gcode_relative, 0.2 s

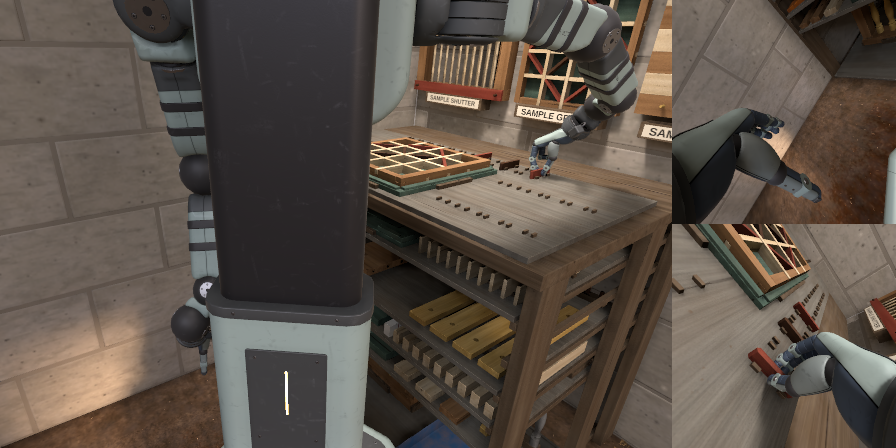R 501 -539 858, 0 1 -100, 77 64 1, 3, tips 12 32 105, 19 48 105, 5 48 105, -8 34 53. L 155 257 490, 7 3 -100, -90 -42 -8, 81, tips 13 10 103, 18 -89 104, 3 -89 105, -11 -90 102. Base. Camera -578 -86 1150, 91 6 -40, 7 -100 3

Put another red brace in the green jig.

T1 G91 G1 X0.1 Y0.0 Z8.4 A0.0 B0.0 C0.0 S0.0
T1 M100 (thumb) 0.5 1.0 -0.6
T1 M100 (index) 0.1 -1.2 -0.8
